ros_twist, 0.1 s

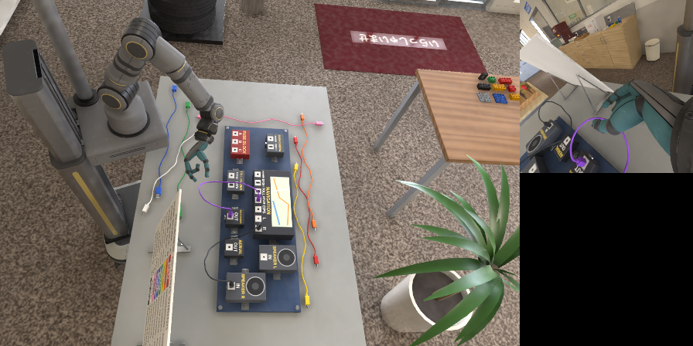R 220 -336 192, 4 -91 -42, -97 6 -22, 16, tips 13 20 104, 13 59 105, 5 37 62. Base. Camera 71 -899 1184, 29 44 -85, 91 -39 11

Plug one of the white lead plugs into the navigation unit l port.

twist: {linear: {x: -0.173, y: 0.104, z: -0.127}, angular: {x: 0.31, y: 0.17, z: -0.74}}
gripper: {position: 0.016}
thumb: {thumb_x: 0.000, thumb_y: 0.000, thumb_z: 0.000}
index: {index_x: 0.000, index_y: 0.000, index_z: 0.000}
middle: {middle_x: 0.000, middle_y: 0.000, middle_z: 0.000}
cmd_vel: {linear: {x: 0.000, y: 0.000}, angular: {z: 0.00}}
